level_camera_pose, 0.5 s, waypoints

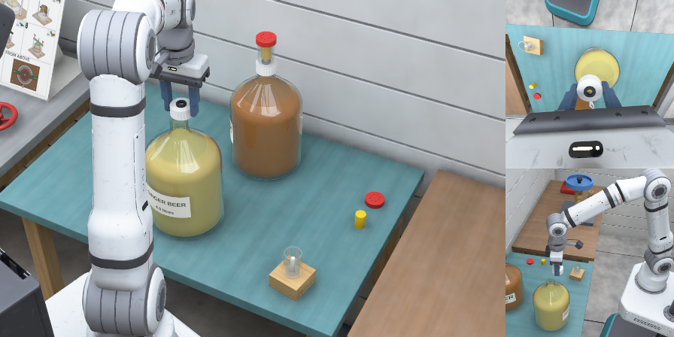R -152 1017 1325, 0 100 0, -94 0 34, 45. Camera 1353, -1 67 75, 100 1 0
R462754581500600500406500534045

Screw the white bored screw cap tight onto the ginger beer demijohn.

R459758589500600500406500535041
